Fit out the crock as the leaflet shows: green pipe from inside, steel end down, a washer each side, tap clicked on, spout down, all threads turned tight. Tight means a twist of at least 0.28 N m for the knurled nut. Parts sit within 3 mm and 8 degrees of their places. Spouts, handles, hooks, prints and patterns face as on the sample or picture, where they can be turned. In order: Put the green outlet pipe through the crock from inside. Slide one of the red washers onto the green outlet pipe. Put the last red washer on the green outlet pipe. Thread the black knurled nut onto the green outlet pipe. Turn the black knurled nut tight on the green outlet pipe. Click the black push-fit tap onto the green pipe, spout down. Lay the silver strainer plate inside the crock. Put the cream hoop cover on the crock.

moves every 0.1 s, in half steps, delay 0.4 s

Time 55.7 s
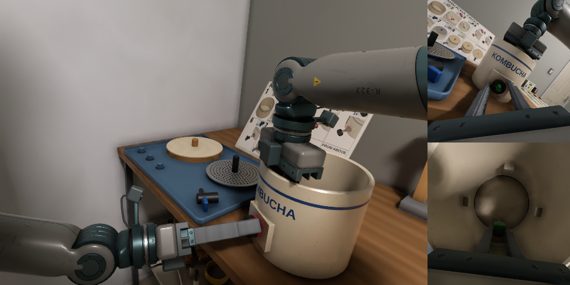C519 R537577344499600500529500404029e572496268 L526577341596499529517420442051e385544305

L498498499368502460500
L499498498401502470500
hold
L499500498
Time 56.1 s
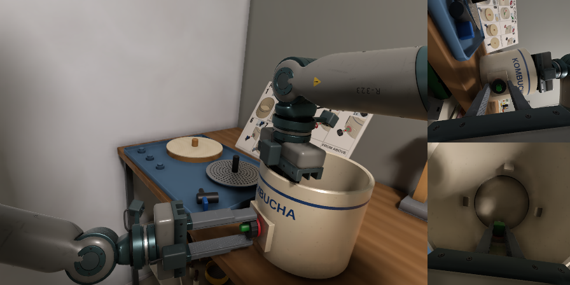C519 R537577344499600500529500404029e572496268 L526577340596498529497400504051e384543312

hold
hold
L499498498500500500460
L499498498500500500460
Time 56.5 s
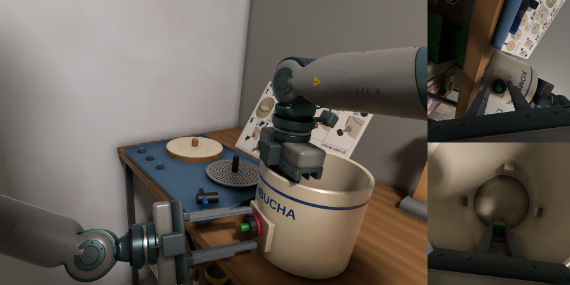C519 R537577344499600500529500404029e572496268 L526577341596499529483416552051e384542320

L499500498500500500460
hold
hold
hold
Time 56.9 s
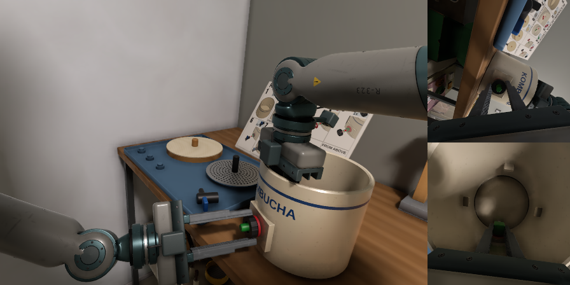C519 R537577344499600500529500404029e572496268 L526577341596499529482417554040e384542321

L499498498543500514500
L499498498586498527500
L499498498621498536500
L499498496635498541500
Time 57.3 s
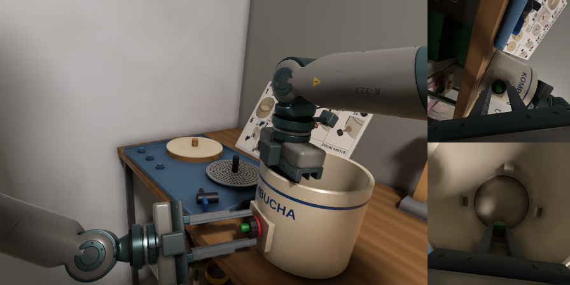C519 R537577344499600500529500404029e572496268 L526577341596498529482417554040e385542321

L499498498641498541500
L499498498644496543500
L499498498644496543500
L499498498643496541500
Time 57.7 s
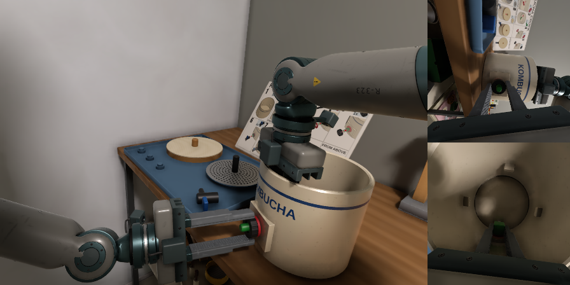C519 R537577344499600500530500405029e572496268 L526577341596499529497400505040e384543315

L499498498643498541500
L499498498643498541500
L499498498643498541500
L499498498643498541500
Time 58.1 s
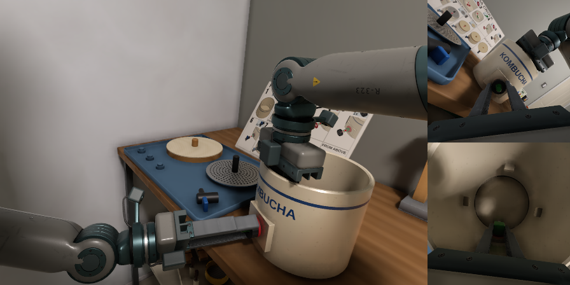C519 R537577344500600500530500405029e572496268 L526577341596499529519426435040e385544306

L499498498643498541500
L499498498643498541500
L499498498643498541500
L499498498645498540500
